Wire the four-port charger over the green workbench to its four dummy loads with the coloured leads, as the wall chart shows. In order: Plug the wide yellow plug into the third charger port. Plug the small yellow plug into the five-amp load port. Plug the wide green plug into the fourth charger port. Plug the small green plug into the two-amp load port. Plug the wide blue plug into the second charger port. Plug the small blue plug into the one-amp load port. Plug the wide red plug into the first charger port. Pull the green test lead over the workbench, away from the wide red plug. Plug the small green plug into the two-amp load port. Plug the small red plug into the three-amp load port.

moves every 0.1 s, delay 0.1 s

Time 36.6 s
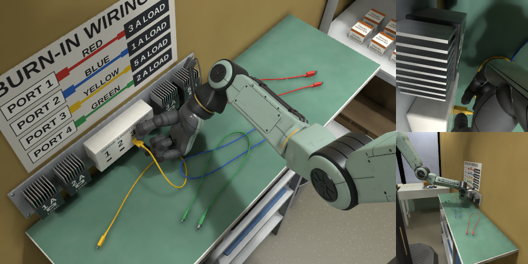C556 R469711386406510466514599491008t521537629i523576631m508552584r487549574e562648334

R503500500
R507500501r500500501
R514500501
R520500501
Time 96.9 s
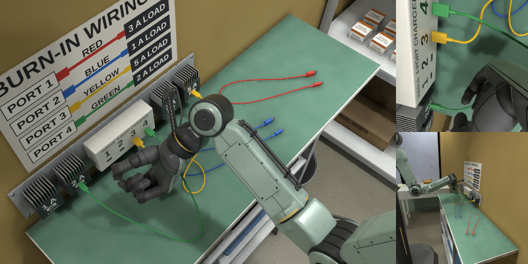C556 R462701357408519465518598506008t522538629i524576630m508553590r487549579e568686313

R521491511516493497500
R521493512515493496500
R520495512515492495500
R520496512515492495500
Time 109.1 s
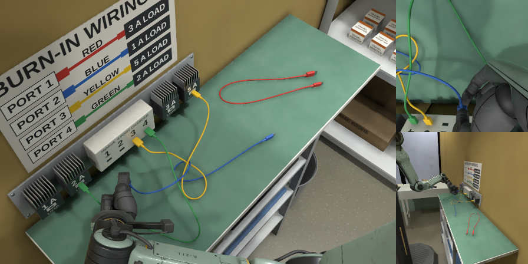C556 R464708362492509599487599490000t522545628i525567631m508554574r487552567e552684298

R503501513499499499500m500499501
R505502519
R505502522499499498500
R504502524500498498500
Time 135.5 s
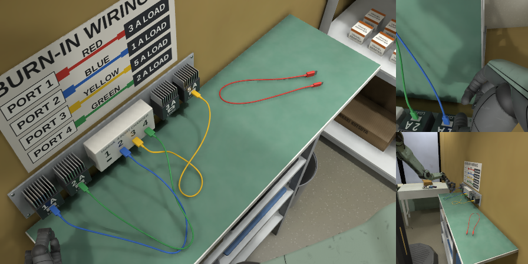C556 R430710332490507599495600493008t522537628i524576631m508553590r486548580e516662286

hold
R503492499
R507482500500501501500
R516476506500505503500
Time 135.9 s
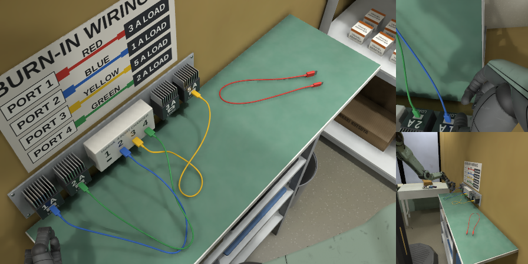C556 R431708332490507599495600493008t522537628i524576631m508553590r486548580e517662286

R524473513500508506500
R530474519500511507500
R535477525500513508500
R538482528500515510500
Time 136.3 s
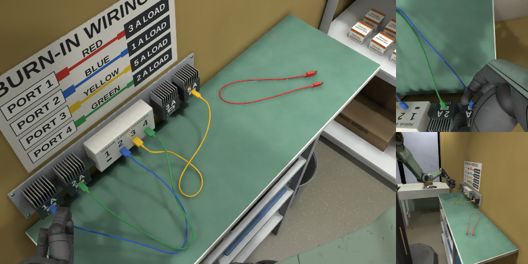C556 R442696338502508600485599492008t522537628i524576631m508553590r486548580e525669289

R539486530501516510500
R538488531501516510500
R538491532501516511500
R538493532502515511500
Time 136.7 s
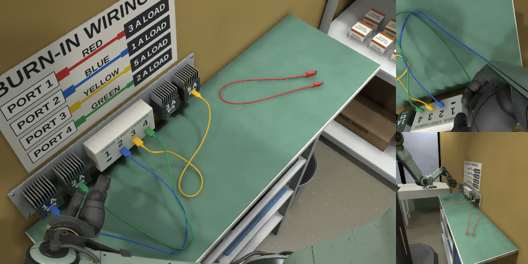C556 R460690352522511597467595497008t522537628i524576631m508553590r486548580e534675295

R538495532502515510500
R538496532502515510500
R537496532502515510500
R536497532502515510500
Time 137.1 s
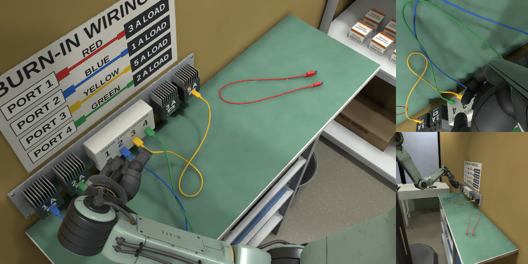C556 R478688366542515590453588508008t522537628i524576631m508553590r486548580e543680300

R537499532502515510500
R537499532503515510500
R537500532503515510500
R537501532503514510500
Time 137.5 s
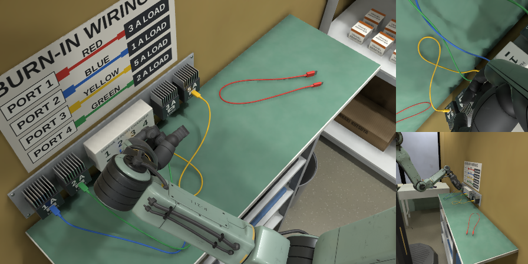C556 R495688380559520578442579522008t522537628i524576631m508553590r486548580e550682305

R537502533503514510500
R536502533504514510500
R536503532504514509500
R537503532505514509500
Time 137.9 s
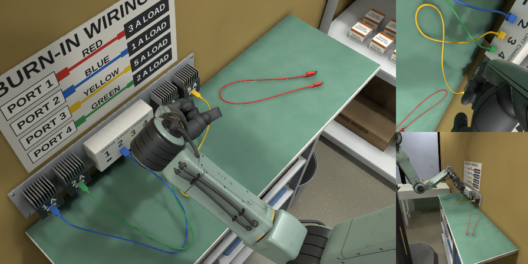C556 R512689395571528565438568539008t522537628i524576631m508553590r486548580e556684310

R537504533505514510500
R537505533505514510500
R536506533505514510500
R536506533505514509500
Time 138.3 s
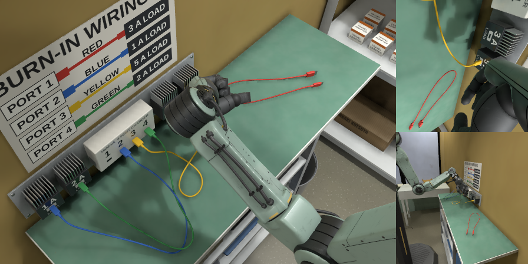C556 R529691409579535550439555558008t522537628i524576631m508553590r486548580e561685314

R537507533506514509500
R536508533506513509500
R536509533506513509500
R536509534507514509500
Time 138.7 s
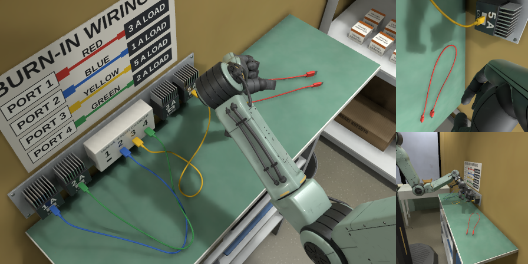C556 R546695423583544535447541574008t522537628i524576631m508553590r486548580e565684320

R537511534507514509500
R537512533507513509500
R537513533508513509500
R536515533508513508500
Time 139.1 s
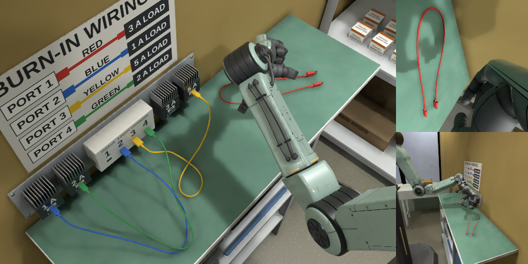C556 R562701438582553521461526588008t522537628i524576631m508553590r486548580e568682327

R536517534508513508500
R535521533508512508500
R533525531508511507500
R527527525507509505500
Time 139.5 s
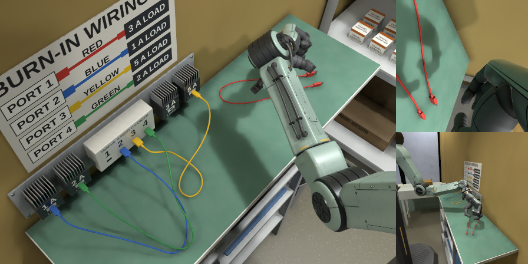C556 R578709452579561510478512597008t522537628i524576631m508553590r486548580e571679337

R516525515505506504500
R506517507503502502500
R501508502
hold
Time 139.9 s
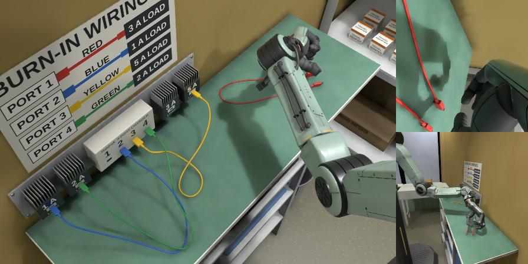C556 R585719458577564507486506599008t522537628i524576631m508553590r486548580e572677342

hold
R499505499500499500500
R499511498500498501500
R499515498501498501500
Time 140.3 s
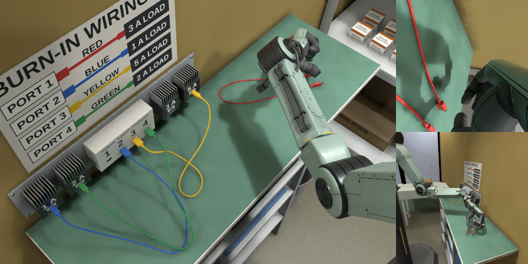C556 R584720458576564508485505599008t522537628i524576631m508553590r486548580e572677342

R500517498
R500515499500499500500
R500512500
R500509500
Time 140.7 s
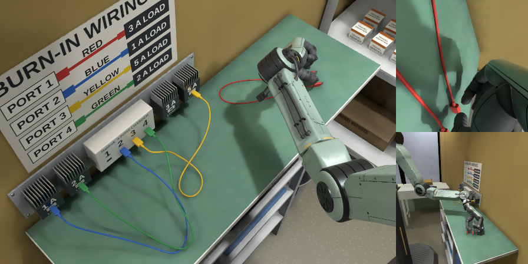C556 R584727457576564510483505598008t522537628i524576631m508553590r486548580e573678340

R500507500
R499506500
R500505500
R500503500
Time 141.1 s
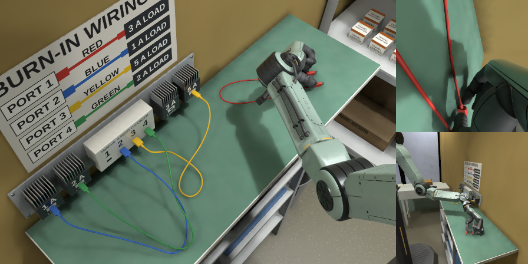C556 R584730458576564510483505598007t522537628i524575630m508553590r486548580e573678341

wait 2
Rt500503501i500497501
Rt500504501i500496501
R500503499t500504500i500496500
Rt500503500i501495500
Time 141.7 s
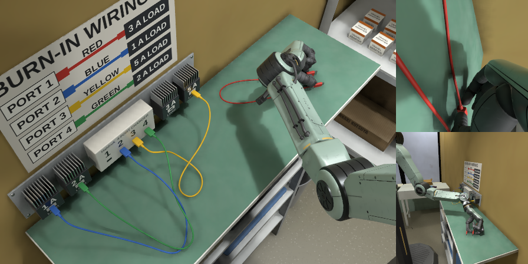C556 R584730458576565511483504598004t522540629i524574631m508553589r486548580e573677341

Rt500503500i501495500
Rt500503500i501495500
Rt500504500i501495500
Rt500499500i500499500
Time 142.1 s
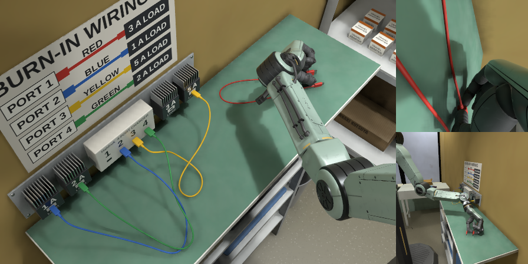C556 R584730458576565511483504598000t522543629i525569631m508553589r486548580e573677341

Rt500501498i500498498m500500499r500500499
Rt501503497i501496498m500500496r500500497
Rt501505497i501495498r500500496
Ri501495498m500500496r500500496
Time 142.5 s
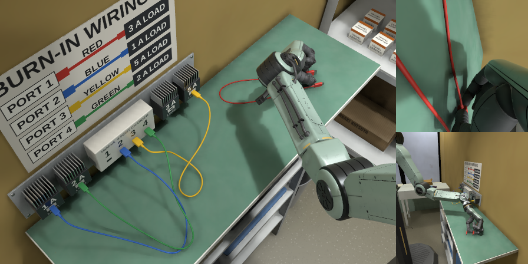C556 R584730458576565510483504598000t522544628i525568630m508553588r486548579e573677341

R500501498m500500496r500500497
R501496498m500500496r500500497
R501489499t500504498m500500496r500501497
R500481500t500503499i500497499m500500496r500501497
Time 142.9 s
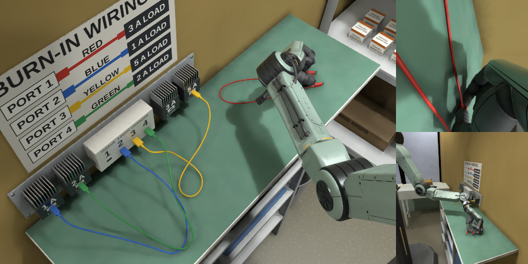C556 R584730458576565510483505598000t523544628i525568630m508553582r486548574e573678341

R500479499t500501500i500498500r500501497
R500481500r500501498
R500488500m500500501r500501500
R500494500
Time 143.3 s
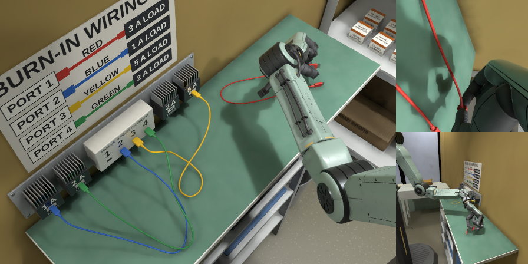C556 R584721457576565510483505598000t522544628i525568631m508553579r486550570e573678340

hold
R500500500
hold
R498495498499499499500t500505498i501495497m500500501r500500501
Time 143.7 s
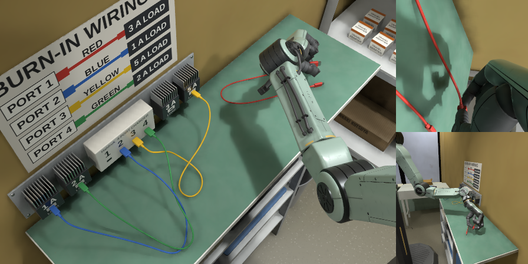C556 R584720457576565510483505598000t522544628i525568631m508553580r486550571e573678340

R496486493498498498500t501508497i502492496
R491480483497495497500t501510496i502491495m500501498r500500498
R485479472495490494500t501510495i502490494r500501497
R480481466493487492500t502512494i502488493m500501497
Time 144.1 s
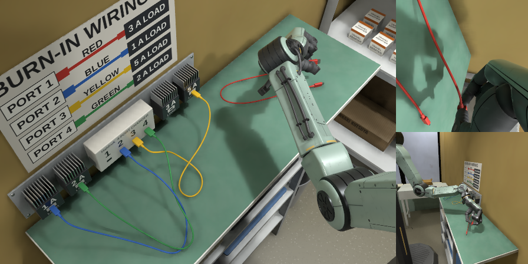C556 R581713452577562513477509597000t522545628i525567630m508553579r486550570e573680337

R479484464493487491500t502514493i502486492m500500498r500501498
R478487463493487491500t502516491i502484490
R477490463492487491500t502518490i502482489m500500499
R476491464492487491500t503520488i502481487
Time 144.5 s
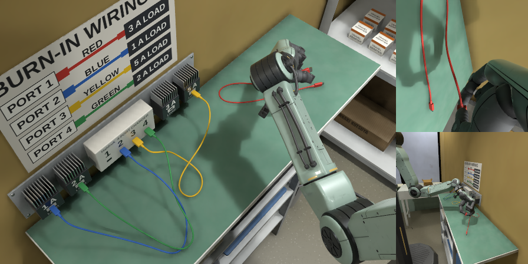C556 R572706437581553524459523588000t523545628i527567630m508554577r486552568e574685323

R476492465493487491500
R475493465493487490500
R474494466493486490500
R474495467494486490500
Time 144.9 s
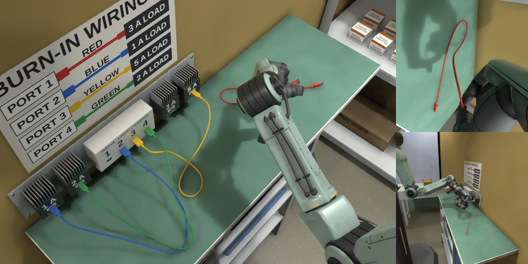C556 R561702421582544537446538575000t521545628i524567631m508554576r486552568e575688312

R473495467494487490500
R472495467494486490500
R472496468494486491500
R471497470495486490500
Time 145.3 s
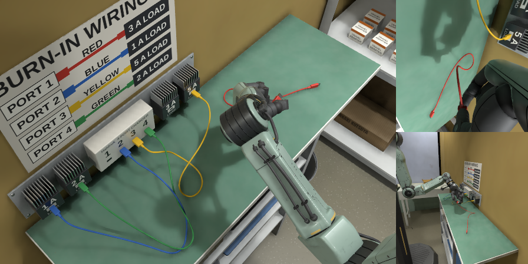C556 R549699407578536552437552558000t521545628i524567631m508554576r486552568e577689305

R471498470495486490500
R470498471495486490500
R469498472495486490500
R468499473496486490500
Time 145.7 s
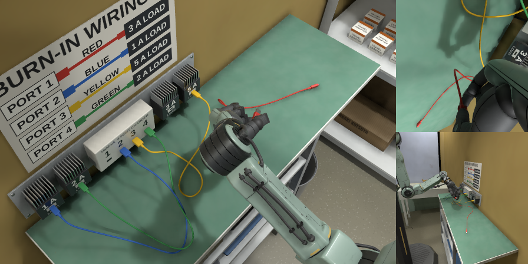C556 R536697394569528566435565540000t521545628i524567631m508554576r486552568e578689300

R467500474496486490500
R466500474496486490500
R466500474497486490500
R465501475497485490500
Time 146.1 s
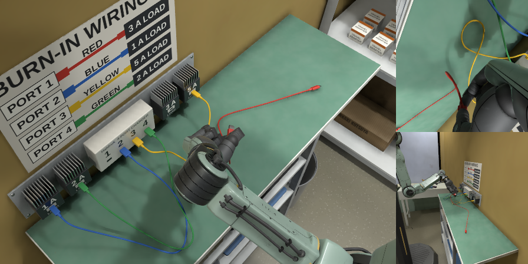C556 R521697383557522579440577522000t521545628i524567631m508554576r486552568e576689299

R464501477497485490500
R464501478497485490500
R464502478497485490500
R463503479498486490500
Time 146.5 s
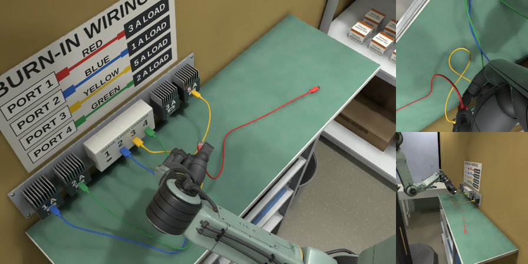C556 R504697373541517590450586506000t521545628i524567631m508554576r486552568e570688299

R462504480498486490500
R462505481498485491500
R462505482499485491500
R461506483499485491500
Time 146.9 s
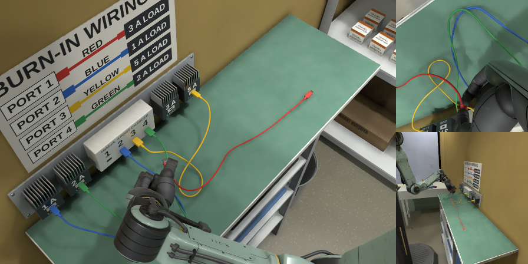C556 R489698365525515596462592496000t521545628i524567631m508554576r486552568e562687298

R460508483499485491500
R460510485499485490500
R460513488499485491500
R466515492499488493500
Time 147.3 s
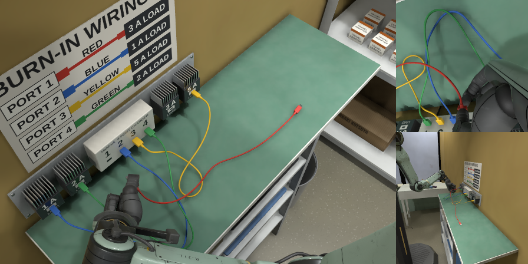C556 R468703357502513599480597488000t521545628i524567631m508554576r486552568e552684297

R477515497499493496500
R488511500499496499500t504521487i505479486
R496505501499498500500
R500501500t504520489i504480488m500500499
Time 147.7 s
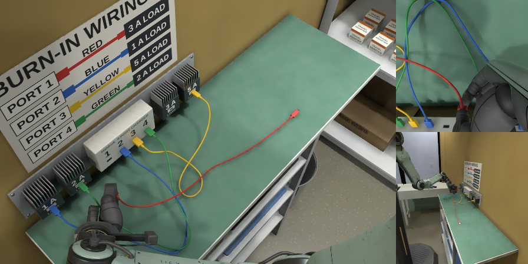C556 R458708355493513599487598486000t521545629i524567631m508554576r486552568e546681297

Rt503516491i503484490m500501498r500501499
Rt502512494i502488493r500501498
Rt501510495i501489494r500500499
hold
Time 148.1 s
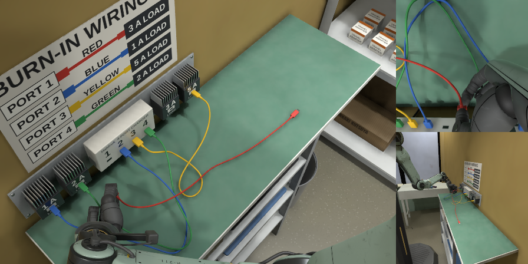C556 R459708355493514599487598485000t522545629i525567631m508555574r486553567e546682297

Rm500499501
hold
hold
hold
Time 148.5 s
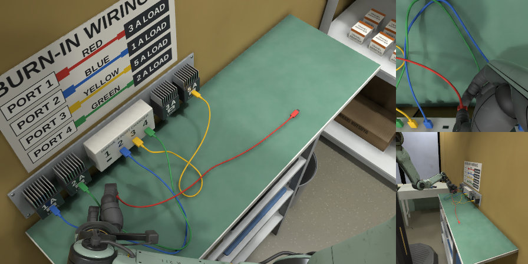C556 R459708355493514599487598485000t521545629i524567631m508554575r486552566e546682297

hold
hold
hold
hold
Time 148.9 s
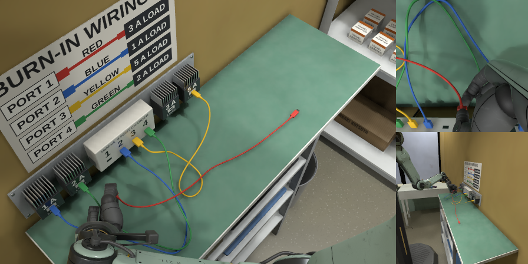C556 R459708355493514599487598485000t521545629i524567631m508554575r486552566e546682297

R502500508501499500500
R504501516501499499500
R505502521501499498500
R504502523502498499500
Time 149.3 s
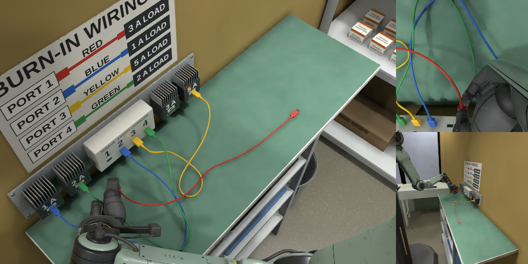C556 R460709360492513599489598486000t521545629i524567631m508554575r486552566e547682298

R502503523503498499500
R500503522502498498500
R498503517
R496502512t503513493i503487492r500500502
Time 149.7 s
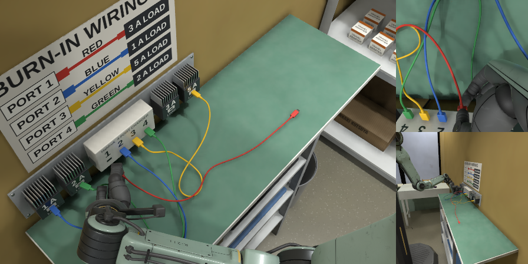C556 R460710369489510599491599489000t521545629i524567631m508554575r486552566e548682301

R496502507501501500500t503515492i503485491r500500502
Rt503517491i503483490
R497499500t502519489i501482488
Rt503521487i503480486
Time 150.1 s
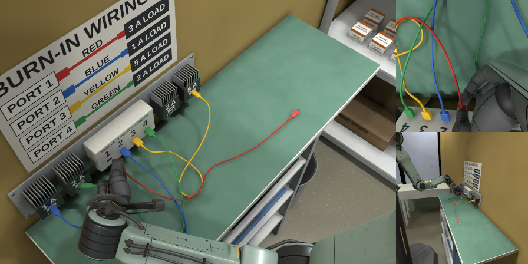C556 R460711372489510599492599489000t522545629i526567631m508554575r486552567e547682302

Rt504522486i504478485
hold
hold
hold
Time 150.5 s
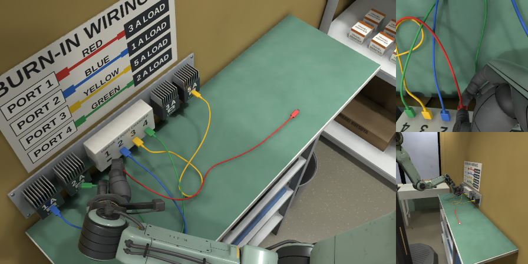C556 R460711372489509599492599490000t521546629i525567632m508554575r486552567e547682302

hold
hold
R494499499
R490499500
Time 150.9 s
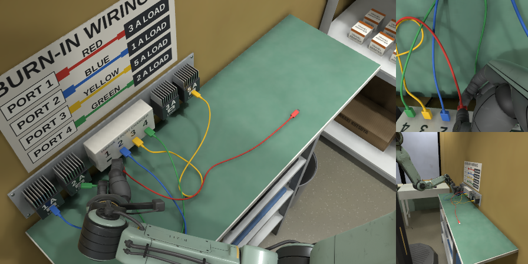C556 R460711372489509599492599490000t521546629i525567632m508554575r486552567e547682302

R491499500
R492498501
R492497501
R492497501
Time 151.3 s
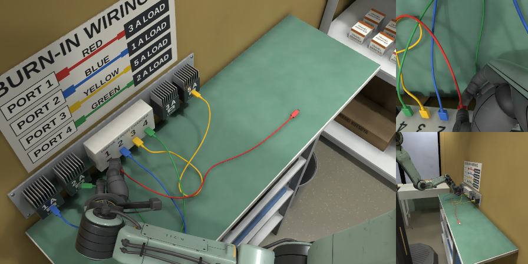C556 R459711373489509599493599490000t521546629i525567632m508554575r486552568e546681302

R493497501
R496498501
R498499502
R498499503
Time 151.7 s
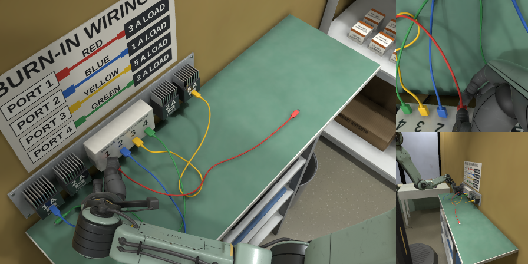C556 R457710373489509599492599490000t522545629i525567632m508554575r486552568e545681302

R497499503
R496499501
R495499501
R494498501
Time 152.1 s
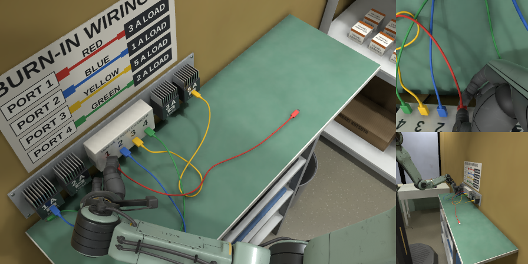C556 R457710373490510599492599489000t522545629i525567632m508554575r486552568e544680303

R494498502
R494498503
hold
hold
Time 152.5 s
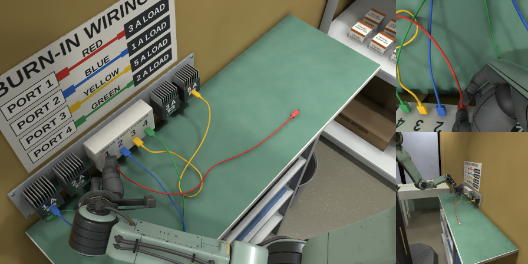C556 R456710374490510599492599489000t522546629i526567631m508554575r486552568e543680303

hold
hold
hold
R495498503
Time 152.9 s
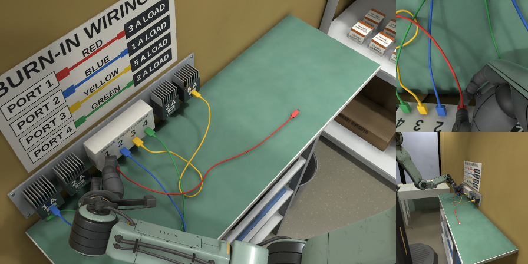C556 R456710374490510599492599489000t522546629i526567631m508554575r486552568e543680303

R495498504
R494498505
R493498506
R493498506
